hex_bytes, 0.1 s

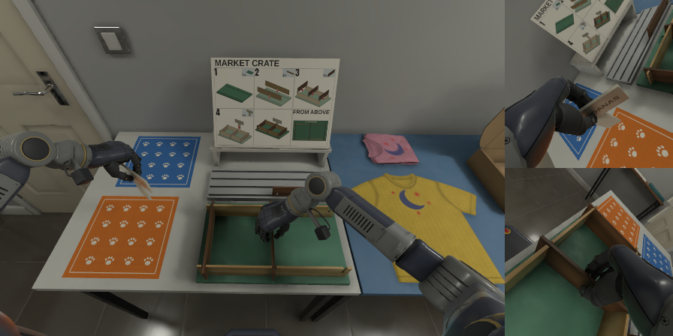R 58 664 296, 0 100 -2, -99 0 -15, 13, tips 15 32 124, 21 61 125, 4 60 125, -13 61 122, -27 63 109. L -325 509 402, 5 100 7, -58 9 -81, 1, tips 15 -38 124, 24 -54 126, 6 -55 126, -10 -43 56, -22 -42 51. Base. Head 0 50. Camera 728, 0 77 64, 100 0 0

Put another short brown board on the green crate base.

8018007C0800800800DB8800800800800800800800800800800800800800800800800800800800800800FFF800800800800800800800800800800800800800800800800800800800800
